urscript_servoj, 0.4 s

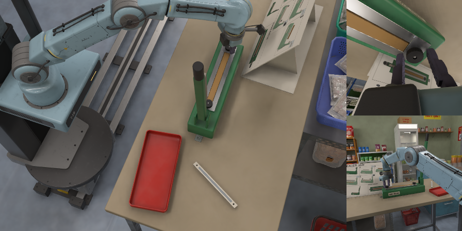R joints -28 55 -6 50 -21 89 133, 671 294 93, 0 1 -100, -69 72 0, 37. Torso joints 457. Base. Camera 823 -599 1329, -18 42 -89, 94 34 -3
servoj([-0.4900, 0.9609, -0.1114, 0.8697, -0.3620, 1.5604, 2.3223])
rq_move(123)
set_torso([0.457])
set_base([0.000, 0.000, 0.0000])

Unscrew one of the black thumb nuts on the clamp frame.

servoj([-0.4892, 0.9693, -0.0906, 0.8572, -0.3879, 1.5695, 2.2213])
rq_move(176)
set_base([0.000, 0.000, 0.0001])
